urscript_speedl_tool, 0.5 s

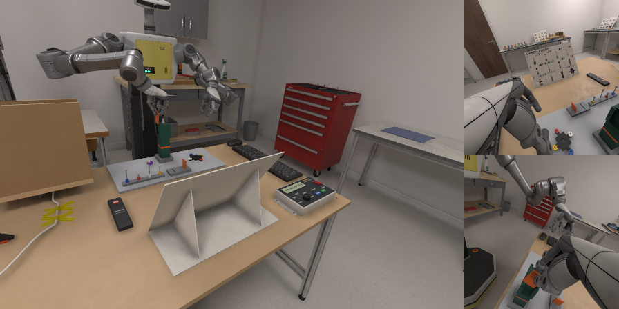R -318 292 1034, -11 97 21, 81 -4 59, 0, tips 17 42 134, 26 56 135, 7 57 135, -11 46 60. L -111 313 1154, -33 91 -24, -60 0 80, 22, tips 15 -24 122, 17 -78 123, 7 -47 80, -11 -44 71. Base. Camera 557, 4 42 91, 100 -10 0

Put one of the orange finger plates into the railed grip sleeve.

speedl(in_tool([-0.006, 0.008, 0.009, -0.01, 0.00, 0.02]), a=5) # right
rq_move(255) # right
set_thumb([0.000, 0.000, 0.000]) # right
set_index([0.000, 0.000, 0.000]) # right
set_middle([0.000, 0.000, 0.000]) # right
set_ring([0.000, 0.000, 0.000]) # right
speedl(in_tool([0.000, 0.000, 0.000, 0.00, 0.00, 0.00]), a=5) # left
rq_move(201) # left
set_thumb([0.000, 0.000, 0.000]) # left
set_index([0.000, 0.000, 0.000]) # left
set_middle([0.000, 0.000, 0.000]) # left
set_ring([0.000, 0.000, 0.000]) # left
set_base([0.000, 0.000, 0.000])
